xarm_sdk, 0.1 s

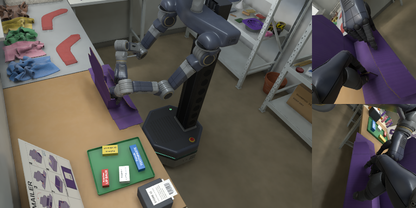R 465 7 55, 9 1 -100, 30 95 4, 52, tips 15 1 125, 15 92 125, 6 43 74, -10 40 66, -21 39 60. L 542 109 49, 6 0 -100, -9 100 -1, 0, tips 13 -36 124, 17 -46 124, 6 -45 63, -10 -43 56, -22 -42 51. Base. Camera 884 1058 1087, -38 -59 -72, -89 45 10
right.set_servo_cartesian([464.5, 7.0, 55.2, 177.9, 5.0, 162.2])
right.set_gripper_position(457)
right.move_thumb(15.1, 1.0, 124.8)
right.move_index(15.2, 92.1, 125.5)
right.move_middle(6.3, 43.4, 74.2)
right.move_ring(-9.8, 40.2, 66.4)
right.move_little(-21.2, 39.1, 59.8)
left.set_servo_cartesian([542.2, 109.5, 48.5, -179.5, 3.4, -174.9])
left.set_gripper_position(0)
left.move_thumb(12.6, -36.0, 123.7)
left.move_index(17.4, -46.4, 124.0)
left.move_middle(6.4, -44.7, 62.9)
left.move_ring(-10.1, -43.1, 55.9)
left.move_little(-21.8, -41.6, 51.2)
base.move(0.0, 0.0, 0.0)

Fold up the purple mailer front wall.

right.set_servo_cartesian([467.8, 6.6, 52.4, 178.3, 5.0, 161.6])
right.set_gripper_position(473)
right.move_thumb(15.2, 0.8, 124.7)
right.move_index(12.3, 94.9, 124.9)
right.move_middle(6.3, 43.4, 75.0)
right.move_ring(-9.9, 40.9, 65.9)
right.move_little(-21.0, 39.1, 59.9)
left.set_servo_cartesian([542.1, 111.1, 31.6, -179.9, 2.0, -175.1])
left.move_thumb(18.9, -66.8, 109.6)
left.move_index(24.4, -16.5, 105.4)
left.move_middle(6.4, -44.7, 62.8)
left.move_ring(-10.3, -43.3, 55.6)
left.move_little(-21.2, -40.7, 52.1)
